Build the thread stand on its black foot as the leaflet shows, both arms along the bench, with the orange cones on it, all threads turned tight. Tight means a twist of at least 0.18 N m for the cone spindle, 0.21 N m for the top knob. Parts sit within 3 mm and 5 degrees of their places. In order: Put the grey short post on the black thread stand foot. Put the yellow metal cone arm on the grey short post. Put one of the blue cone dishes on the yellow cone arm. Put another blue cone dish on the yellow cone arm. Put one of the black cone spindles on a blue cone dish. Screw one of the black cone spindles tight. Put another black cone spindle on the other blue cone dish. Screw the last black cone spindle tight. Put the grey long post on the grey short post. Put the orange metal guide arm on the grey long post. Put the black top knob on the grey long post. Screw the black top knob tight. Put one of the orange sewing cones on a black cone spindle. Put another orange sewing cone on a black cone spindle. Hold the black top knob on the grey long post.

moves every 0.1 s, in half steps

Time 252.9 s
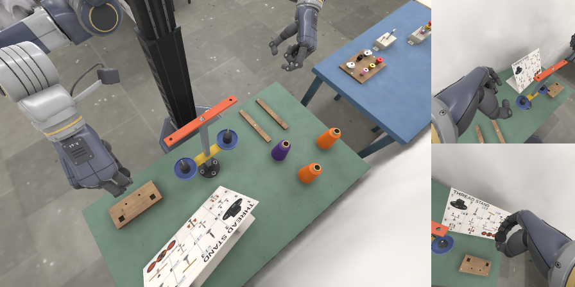C566 R453605283500600500553500415023t515527624i524565625m506565625r490543556l478542551e369582331 L542606359443579476462500592023t517480607i517427608m506456574r490460566l479461560e575614457

R561494562502464499500
R564498563502464499500e521502472
R564498563499462498500t502524492i498486496e526496472
R564498563499462498500m500489496e533498468
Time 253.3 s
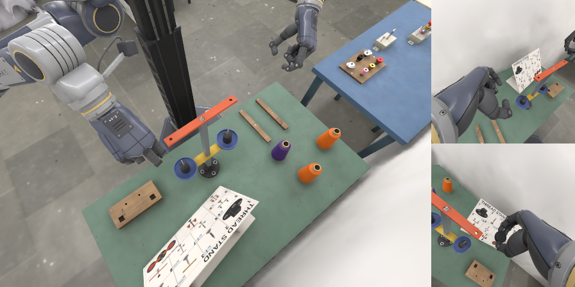C566 R465605295500600500573500431023t515527624i524565625m506565625r490543556l478542551e374583325 L542606359443579476462500592023t517480607i517427608m506456574r490460566l479461560e576614457

R565498565500464500500t502523493i498487496e534498463 L499498503
R563500566502462499500t502522493m499490496e545498462
R564498563502462499500t502521493i498488496m499490496e547498461
R563498561500464500500e553496459
